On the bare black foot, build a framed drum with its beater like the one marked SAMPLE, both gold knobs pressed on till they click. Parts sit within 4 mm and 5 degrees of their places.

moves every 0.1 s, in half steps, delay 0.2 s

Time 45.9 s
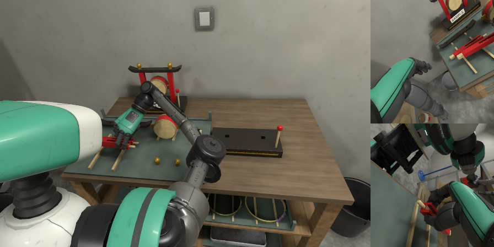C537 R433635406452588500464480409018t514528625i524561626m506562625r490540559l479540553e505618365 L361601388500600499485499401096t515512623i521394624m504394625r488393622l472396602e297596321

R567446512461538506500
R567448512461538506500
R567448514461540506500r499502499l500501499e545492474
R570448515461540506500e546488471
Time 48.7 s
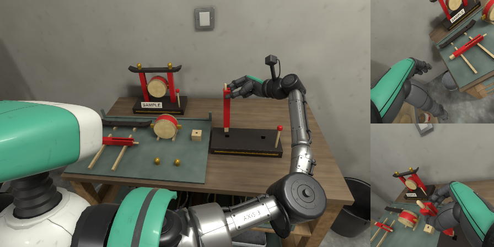C537 R531604427412547511513501599018t514528624i524561626m505562625r490543556l478542551e549609321 L361601388500600499485499401096t515512623i521394624m504394625r488393622l472396602e297596321

R502504499500502500500
hold
hold
hold
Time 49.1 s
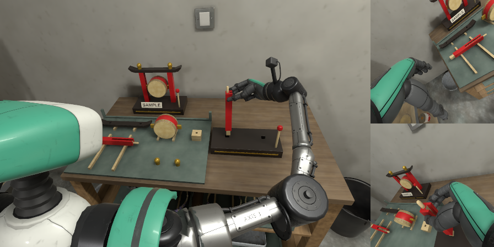C537 R532607427413547512516504599018t514528624i524561626m505562625r490543556l478542551e549609320 L361601388500600499485499401096t515512623i521394624m504394625r488393622l472396602e297596321

hold
R498502501
R499506503499504503500
R499508503500506504500
R501508502
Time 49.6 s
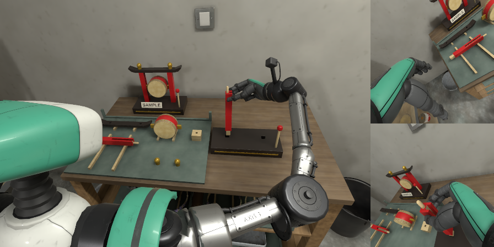C537 R532607427413547513516504599018t514528624i524561626m505562625r490543556l478542551e549609320 L361601388500600499485499401096t515512623i521394624m504394625r488393622l472396602e297596321

R500506500501502502500
R500506500
R500508500
R502510499
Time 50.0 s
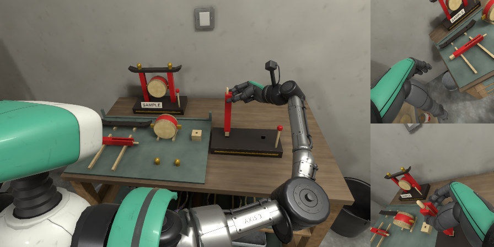C537 R532609428412545515519504598018t514528624i524561626m505562625r490543556l478542551e549610318 L361601388500600499485499401096t515512623i521394624m504394625r488393622l472396602e297596321

R501512497
R500498500
hold
hold
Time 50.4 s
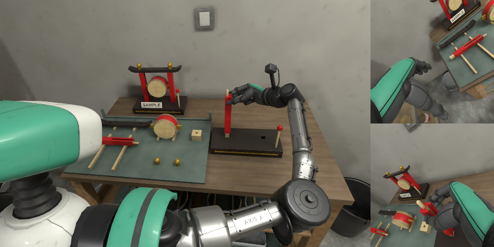C537 R532611428412545515519504598018t514528624i524561626m505562625r490543556l478542551e550611318 L361601388500600499485499401096t515512623i521394624m504394625r488393622l472396602e297596321

hold
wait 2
R499492498
R499486498
R502488499
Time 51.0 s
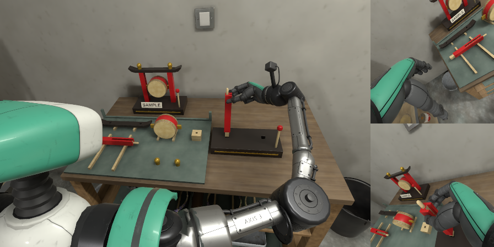C537 R532609428412545515519504598018t514528624i524561626m505562625r490543556l478542551e549611318 L361601388500600499485499401096t515512623i521394624m504394625r488393622l472396602e297596321

hold
R500498500
hold
hold
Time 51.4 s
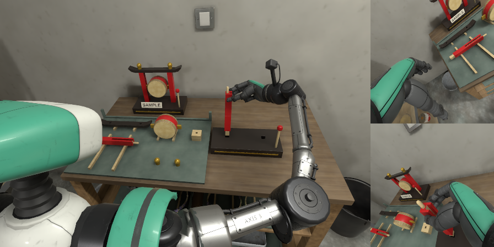C537 R533608428412545515519504598018t514528624i524561626m505562625r490543556l478542551e549610319 L361601388500600499485499401096t515512623i521394624m504394625r488393622l472396602e297596321

Rt504526491i498484494
hold
R499498498
hold
hold
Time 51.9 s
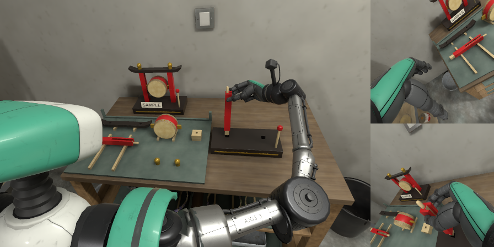C537 R532607428412545515519504598018t514528625i525560626m506562625r490543556l478542551e549610319 L361601388500600499485499401096t515512623i521394624m504394625r488393622l472396602e297596321

hold
R502500499498500501500
R503504501496502500500
R503506501496502500500
R500504500
R499506498
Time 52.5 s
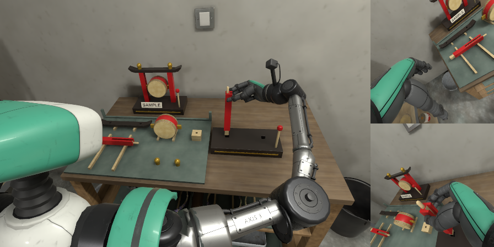C537 R533608428412545515520506598018t514528625i525560626m506562625r490543556l478542551e549610319 L361601388500600499485499401096t515512623i521394624m504394625r488393622l472396602e297596321

R499508498
R500510500
R500510500
R500512500
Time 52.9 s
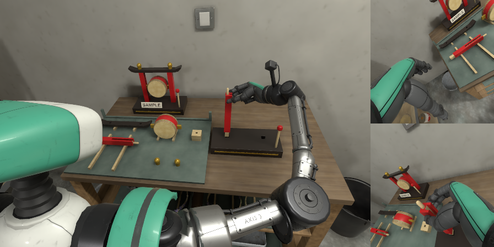C537 R533609428412545515520507598018t514528625i525560626m506562625r490543556l478542551e549610318 L361601388500600499485499401096t515512623i521394624m504394625r488393622l472396602e297596321

R500510500
R499510498
R499510498
R500510500
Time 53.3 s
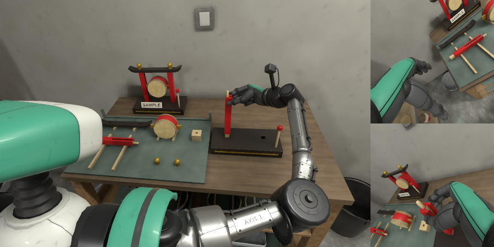C537 R533612428412545515520507598018t514528625i525560626m506562625r490543556l478542551e549611318 L361601388500600499485499401096t515512623i521394624m504394625r488393622l472396602e297596321

R500510500
R500512500
R499512498
R499510498
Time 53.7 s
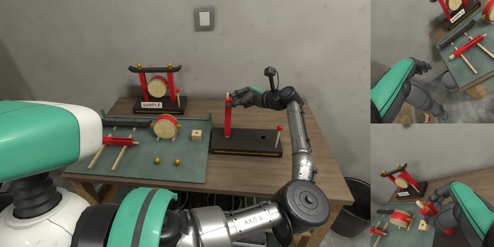C537 R533614428412545515520507598018t514528625i525560626m506562625r490543556l478542551e550612318 L361601388500600499485499401096t515512623i521394624m504394625r488393622l472396602e297596321

R500510500
R500508500
hold
R500498500
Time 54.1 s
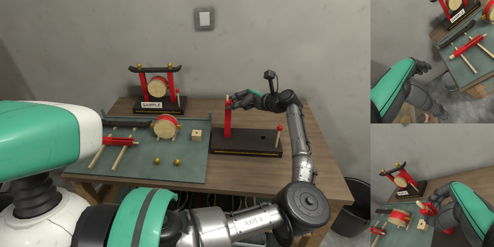C537 R533616428412545515520506598018t515528625i525560626m506562625r490543556l478542551e550612317 L361601388500600499485499401096t515512623i521394624m504394625r488393622l472396602e297596321

hold
Rt504527491i495484494m500488494
hold
hold
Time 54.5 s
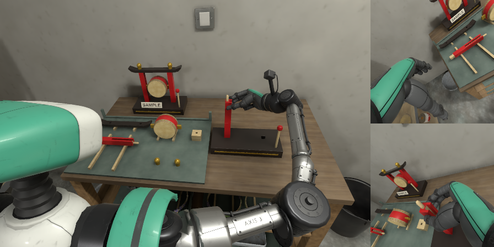C537 R533616428412545515520507598018t515528625i525560626m506562625r490543556l478542551e550612317 L361601388500600499485499401096t515512623i521394624m504394625r488393622l472396602e297596321

hold
R500498500t502514496i499492497m500494497
R500496500t500501500i501500500m500500501
Rt500499500i500501500m500501500
R502496499t500499500i500502500m500502500
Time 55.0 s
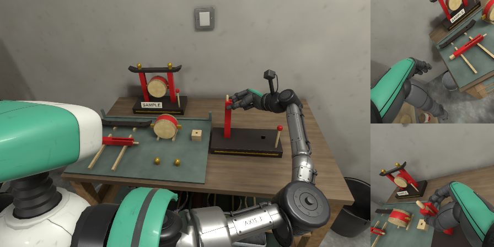C537 R533616428412545515520507598019t514528625i523560626m506562625r490543556l478542551e550612317 L361601388500600499485499401096t515512623i521394624m504394625r488393622l472396602e297596321

Rt501499500i499502500
Rt501498500i500503500m500503500
R510494498t501493499i500510499m500508500r500499502l500499501
R518486496t500489499i500514499m500513500r500498506l501498505
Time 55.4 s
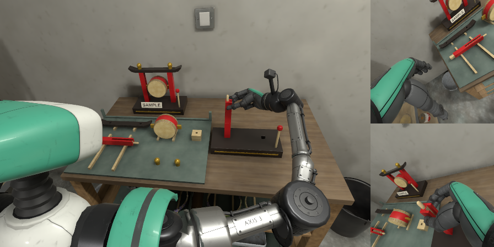C537 R533616428412545515520507598024t514525625i523563626m506564625r490543556l478542551e550612317 L361601388500600499485499401096t515512623i521394624m504394625r488393622l472396602e297596321

R525466498499500498500i500513499m500512500r500499505l500499504
R518444501500498496500t500495500l500499503
R481422513499498494500i501503500r500500502l500500502
R441412526500498491500r500500502
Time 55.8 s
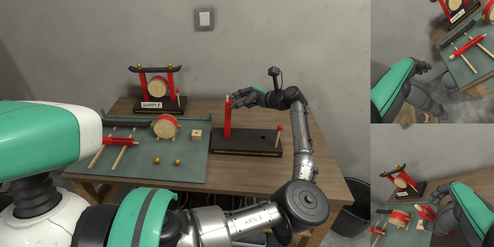C537 R535614427412545515520507598042t515517624i523574625m507574625r490541560l479540554e549611319 L361601388500600499485499401096t515512623i521394624m504394625r488393622l472396602e297596321

R413410532500498489500r500500502l501500502
R401416528500498489500r500500502
R390432524500500489500l500500502e486468532
R382450519501500487500
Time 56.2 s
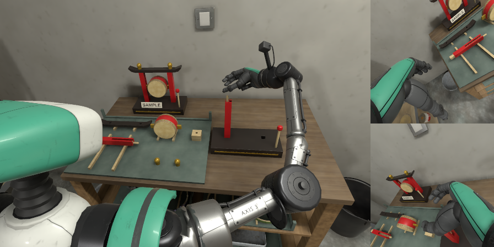C537 R527595432415551513519506598050t515514624i524579625m507579625r490541563l478540557e547606327 L361601388500600499485499401096t515512623i521394624m504394625r488393622l472396602e297596321

R376468511501498488500r500499501
R371488504500498489500
R371506500500498491500r500499501l501499501
R371522495500498491500e488494518
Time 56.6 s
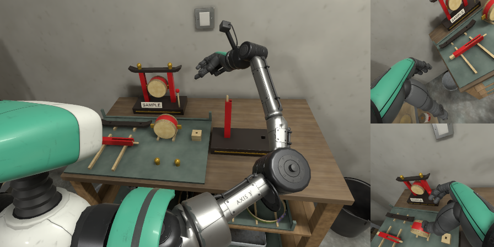C537 R506585435419557513519504598050t515514624i524579625m507579625r490541565l478540559e543601333 L361601388500600499485499401096t515512623i521394624m504394625r488393622l472396602e297596321

R376538491500500491500
R380550490500500491500
R389564490500498491500
R396574491500498491500
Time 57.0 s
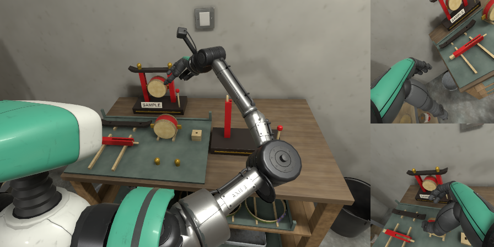C537 R475589435424563512518503598050t515514624i524579625m507579625r490540566l479539560e541600338 L361601388500600499485499401096t515512623i521394624m504394625r488393622l472396602e297596321

R404586490499498494500e483516525
R409592487499500494500
R414596488499500494500
R418598488501498493500
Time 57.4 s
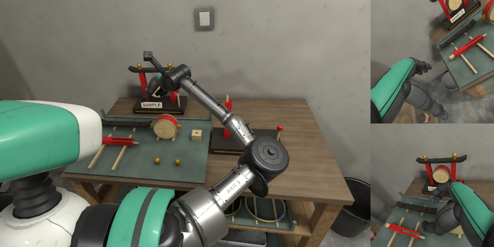C537 R453605433428568511517502599050t515514624i524579625m507579625r490540566l479539560e537603344 L361601388500600499485499401096t515512623i521394624m504394625r488393622l472396602e297596321

R425600489
R432596489500500496500e470534526
R441590491500500496500e469530524
R453580492500500496500
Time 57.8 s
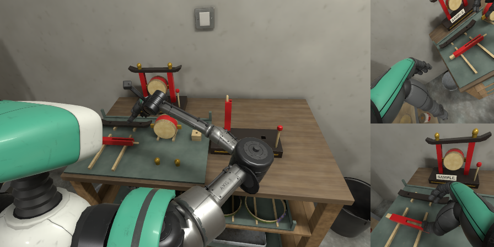C537 R437623430431571510516501599050t515514624i524579625m507579625r490540566l479539560e531610350 L360601388500600499485499401096t515512623i521394624m504394625r488393622l472396602e297597321

R472558495
R488536499
R497516499
hold
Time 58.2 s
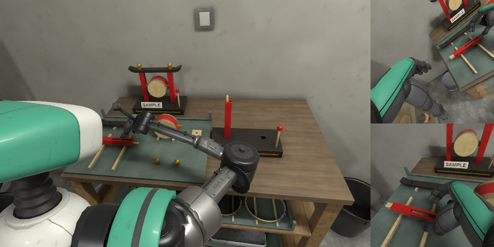C537 R425643428433573510515501599050t515514624i524579625m507579625r490540566l479539560e526616353 L360601388500600499485499401096t515512623i521394624m504394625r488393622l472396602e297597321

hold
hold
R505520502502500499500t500505500i500495500m500495500
R510538502
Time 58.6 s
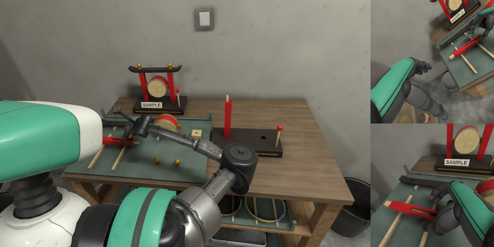C537 R425645428433573510516501599050t515514624i524579625m507579625r490540566l479539560e525618353 L361601388500600499485499401096t515512623i521394624m504394625r488393622l472396602e297597321

R507546501502500499500t500505500i500495500m500495500
R502538499t500504500i500495500m500495500
R499522498t500504500i500495500m500495500
Rt500504500i500495500m500495500
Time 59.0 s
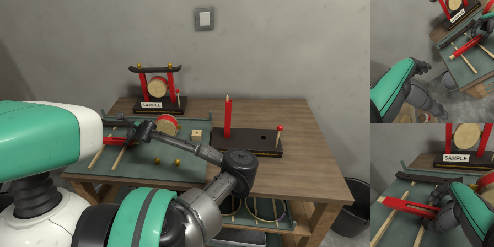C537 R426652429433573511516499599040t515519624i524574625m506574625r490540566l479539560e526621352 L361601388500600499485499401096t515512623i521394624m504394625r488393622l472396602e297597321

R500500500t500504500i500495500m500495500
Rt500504500i500495500m500495500e500492500
Rt500504500i500495500m500495500
Rt500504500i500495500m500495500
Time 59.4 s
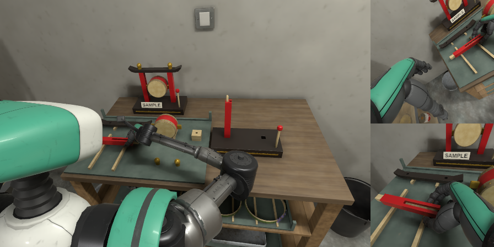C537 R426654429433573511516499599029t515524624i524567625m506567625r490540566l479539560e525622352 L361601388500600499485499401096t515512623i521394624m504394625r488393622l472396602e297597321

Rt500504500i500495500m500495500
Rt500501500i499500500m500499500
Rt501510497i499496498m500496498r500500499l500501499
Rt502520494i498492497m499492496r500500497l500500497
R500498500t502526491i498488496m499489495l501500497
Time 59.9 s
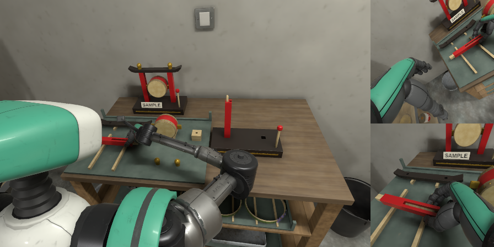C537 R426654429433573511516499599022t515526625i524563626m507562626r490540566l479539560e525621352 L361601388500600499485499401096t515512623i521394624m504394625r488393622l472396602e297596321

R500488500t502524492m499489495r500500497l501500497
R502474499t502524492i499487496m499488495r500500497l501501497
R511450491500500496500
R523428483498500490500m500488495r500500497l500500498
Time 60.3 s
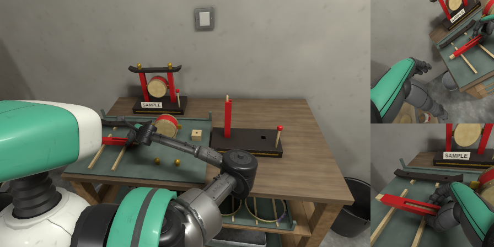C537 R426653429433573511516499599019t515529624i523563625m506562625r490540563l479539557e525621352 L361601388500600499485499401096t515512623i521394624m504394625r488393622l472396602e297596321

R544416470496500480500i498488496l500500498
R559414456495500474500r500501497l500500498e533430481
R573414446494500467500
R578416444491500465500l500501498
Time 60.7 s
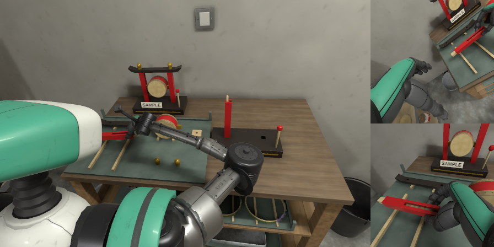C537 R431640425439578510516499599019t515528624i524562625m507562625r490540559l479540554e529614351 L361601388500600499485499401096t515512623i521394624m504394625r488393622l472396602e297596321

R582418444490498463500
R588422446492498462500r499501499
R595428452492498462500e522446460
R601434456491500460500
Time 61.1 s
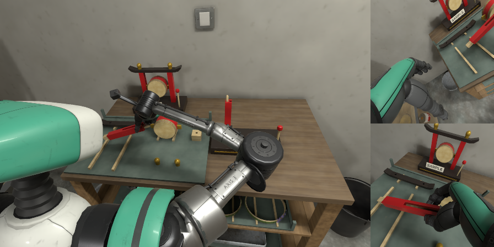C537 R448624414459591507516500599019t515528624i524562625m507562625r490541557l479541552e536600344 L361601388500600499485499401096t515512623i521394624m504394625r488393622l472396602e297597321

R606442462490500458500r500501499l500501500
R611450469489500459500
R616458475489500461500
R620466480491500460500
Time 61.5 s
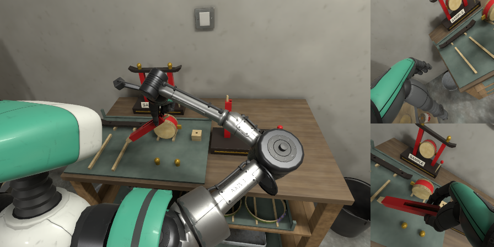C537 R470610405487599502516500599019t515528624i524562625m507562625r490542557l478541551e541591336 L361601388500600499485499401096t515512623i521394624m504394625r488393622l472396602e297596321

R623472487490500458500e517492464
R625476495491500460500e513492464
R625482506491500460500e512496468
R625490515492500462500
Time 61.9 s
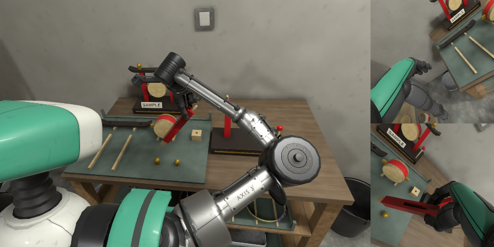C537 R496603400515599496517501599019t515528624i524562625m507562625r490542556l478542551e544589328 L361601388500600499485499401096t515512623i521394624m504394625r488393622l472396602e297596321

R622494525493500464500
R622502534493500464500
R620506544494500466500
R618510551494500467500
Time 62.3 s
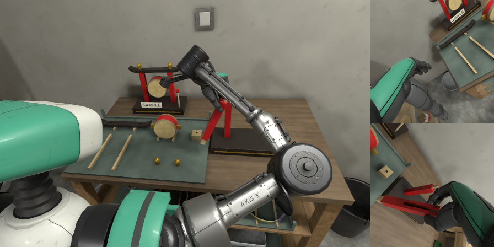C537 R523600403540591491517502599019t515528624i524562625m507562625r490542556l478542551e547589323 L361601388500600499485499401096t515512623i521394624m504394625r488393622l472396602e297596321

R612514556495500469500e498504510
R606520556496500471500e497500512
R596522550498498475500e496504511
R581528541497498479500e498512510
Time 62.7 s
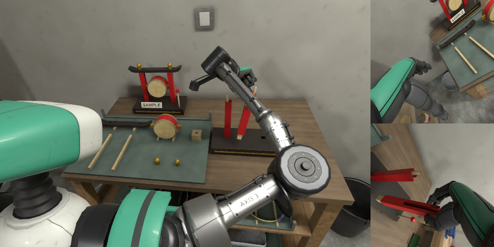C537 R548601413560579486518503598019t515528624i524562625m507562625r490542556l478542551e547591324 L361601388500600499485499401096t515512623i521394624m504394625r488393622l472396602e297596321

R551528528500498485500
R523526514
R506514504500500496500
hold
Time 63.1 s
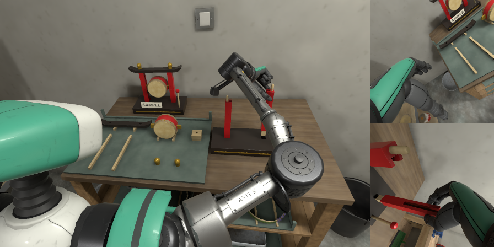C537 R565606422570569485518503598019t515528624i524562625m507562625r490542556l478542551e546592326 L361601388500600499485499401096t515512623i521394624m504394625r488393622l472396602e297596321

hold
R500500500
hold
hold
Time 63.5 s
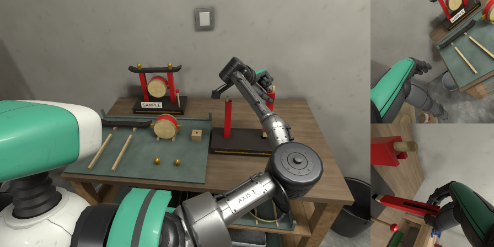C537 R566608422572568485518503598019t515528624i524562625m507562625r490542556l478542551e546593326 L361601388500600499485499401096t515512623i521394624m504394625r488393622l472396602e297596321

R499500498503498501500
R496500495505498502500
R493502494
R496504495
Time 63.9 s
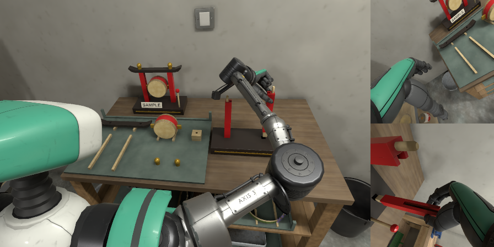C537 R566609422571569486517502598019t515528624i524562625m507562625r490542556l478542551e546593326 L361601388500600499485499401096t515512623i521394624m504394625r488393622l472396602e297596321

R499506498
R500508500
R500510500
R500510500
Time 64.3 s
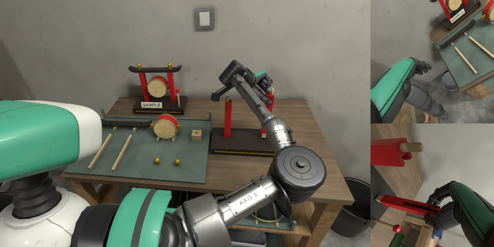C537 R565610422571569487517501599019t515528624i524562625m507562625r490542556l478542551e547594325 L361601388500600499485499401096t515512623i521394624m504394625r488393622l472396602e297596321

R500510500
R499510498
R499512498
R500512500
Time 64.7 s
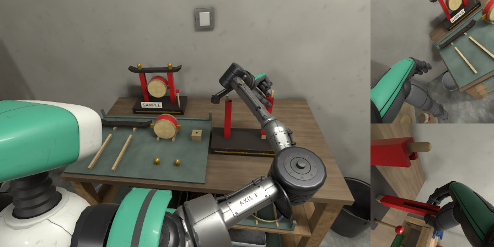C537 R565612422571569487517501598019t515528624i524562625m507562625r490542556l478542551e547594324 L361601388500600499485499401096t515512623i521394624m504394625r488393622l472396602e297596321

R500510500
R500508500
R500510500
R500510500
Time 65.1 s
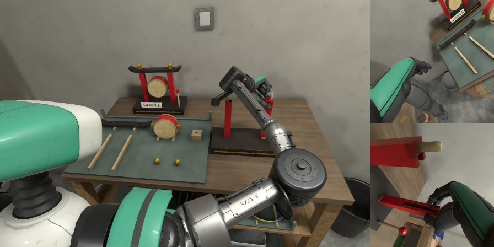C537 R565615422571569487517501599019t515528624i524562625m507562625r490542556l478542551e547595324 L361601388500600499485499401096t515512623i521394624m504394625r488393622l472396602e297596321

R499510498
R499512498
hold
R500504500
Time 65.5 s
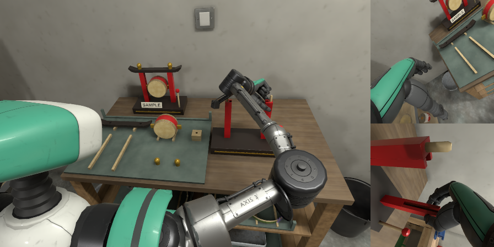C537 R565617422571569487517501599019t515528624i524562625m507562625r490542556l478542551e548596324 L361601388500600499485499401096t515512623i521394624m504394625r488393622l472396602e297596321

hold
R502504499500500500500
R500500500
hold
R500500500
hold
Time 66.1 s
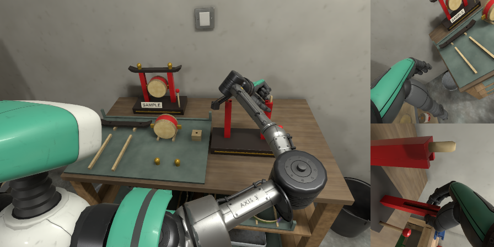C537 R565617422571569488517500599019t515528624i524562625m507562625r490542556l478542551e548596324 L361601388500600499485499401096t515512623i521394624m504394625r488393622l472396602e297596321

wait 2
R502498499t502515496i499493498m499493498
R502496499t500503500i500499500m500499500
Rt500499500i500501500m500501500
R499496498t500499500i500501500m500501500
Rt500499499i500502499m500502499
R498496501t500498500i500503500m500502500
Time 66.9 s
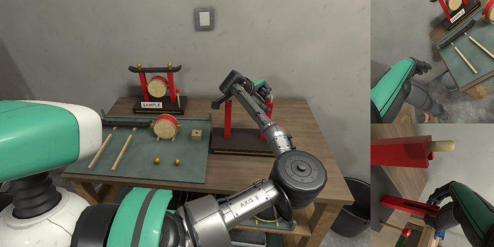C537 R565617422571569487517500599021t515527625i524563625m507563626r490542556l478542551e548596324 L361601388500600499485499401096t515512623i521394624m504394625r488393622l472396602e297596321

R492492501t500493500i500508500m500508500r500499502l500499502
R484484503t500489500i500513500m500513500r500499504l501498503
R466470506501500502500t500485500i500516500m500517500l501498505
R446460511502500504500t500484500i500517500m500518500r500499506l500499503
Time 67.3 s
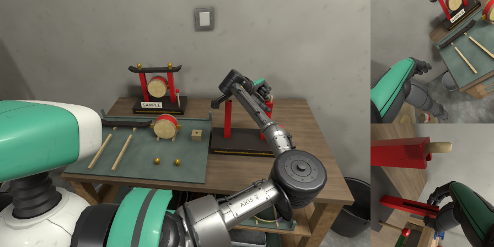C537 R564616422571569487517500599028t515524624i524567625m507567625r490542557l478541551e547596324 L361601388500600499485499401096t515512623i521394624m504394625r488393622l472396602e297596321

R423460514502500510500t500483500i500518500m500518500l500500502
R404464516504498518500t500487500i500514500m500513500r500499505l500500502
R392472517503498523500r500500502e474478544
R386480519503500527500r500500502e470478546
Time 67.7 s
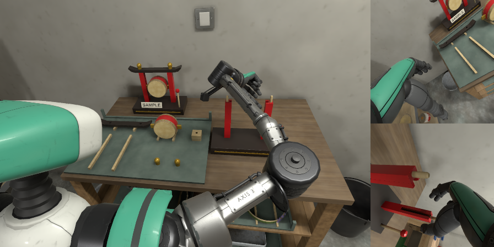C537 R554609424569572488517500599069t515505625i524589625m507589625r490540563l478540556e545594329 L361601388500600499485499401096t515512623i521394624m504394625r488393622l472396602e297596321

R383490521504500529500l501500502e468484547
R383502521504500529500e470492541
R385514522506500528500e467500545
R388522523506500528500e469504540
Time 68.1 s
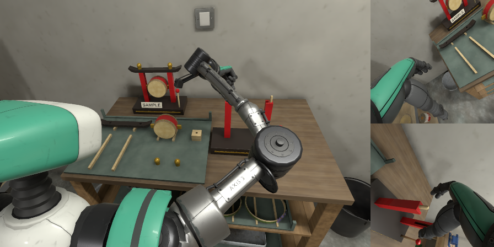C537 R529605428554584491516500599084t514497624i524597625m507596625r490540566l478539558e539590338 L361601388500600499485499401096t515512623i521394624m504394625r488393622l472396602e297596321

R389530520505500526500
R390536522504500524500
R389538527503500523500
R390540529503498521500e456516543
